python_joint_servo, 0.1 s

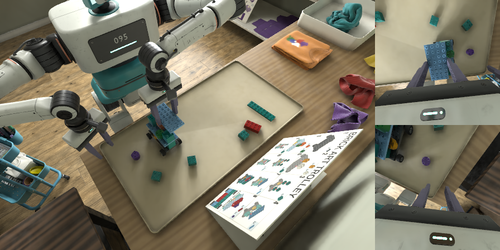R joints 104 62 -99 131 -83 88 -138, 340 -236 94, 0 0 -100, 43 -90 0, 48. L joints 112 16 -98 102 110 -84 88, 385 11 150, 0 0 -100, 8 -100 0, 63. Torso joints 260. Base. Camera 804 -149 761, -47 27 -84, 56 83 -5
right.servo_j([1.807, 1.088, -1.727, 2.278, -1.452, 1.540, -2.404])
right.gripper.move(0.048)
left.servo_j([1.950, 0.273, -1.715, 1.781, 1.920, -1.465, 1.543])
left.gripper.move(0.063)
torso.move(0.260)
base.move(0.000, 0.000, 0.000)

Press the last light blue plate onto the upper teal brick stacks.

left.servo_j([1.938, 0.212, -1.709, 1.731, 1.915, -1.461, 1.556])
left.gripper.move(0.053)
